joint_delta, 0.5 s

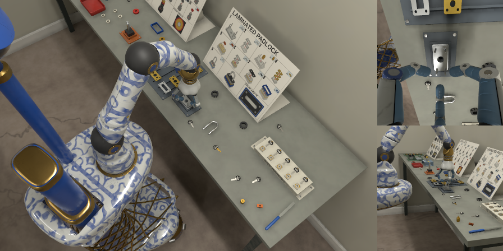R joints 17 27 13 116 -7 38 47, 462 -35 60, -1 3 -100, 68 -74 -3, 40, tips 0 -28 133, 24 14 133, -24 14 133. Torso joints 540. Base. Camera -172 -545 1285, 38 31 -87, 62 -78 0

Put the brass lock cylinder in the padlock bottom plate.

R560416420610477370517486t500507499i492495498m507496498 B500500500
